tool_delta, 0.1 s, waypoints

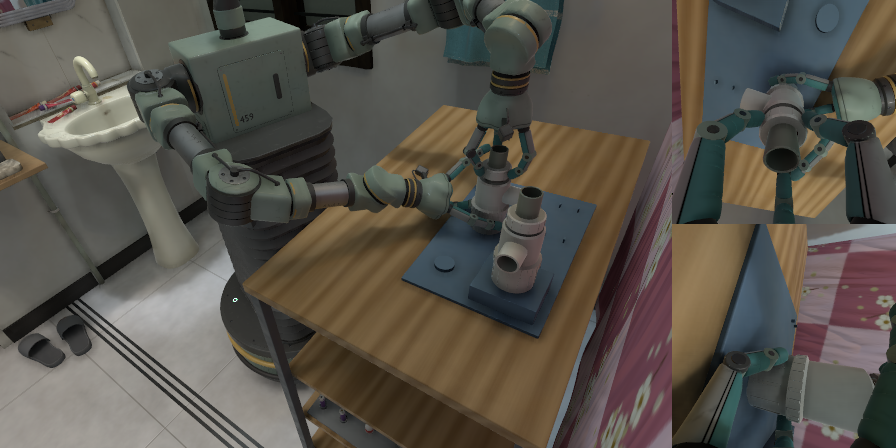R 254 557 728, 95 30 10, 31 -80 -52, 111, tips 0 -3 142, 96 55 128, -66 38 148. L 258 446 690, 0 100 0, -97 0 -23, 48, tips 0 31 146, 28 -17 146, -28 -16 146. Base. Camera 1399, -7 63 78, 99 10 0

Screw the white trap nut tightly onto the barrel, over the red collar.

R500500499500501499486t500506496i501501498m516491504 L500501501500500542486t500476490i470520483m530518484 B500500500
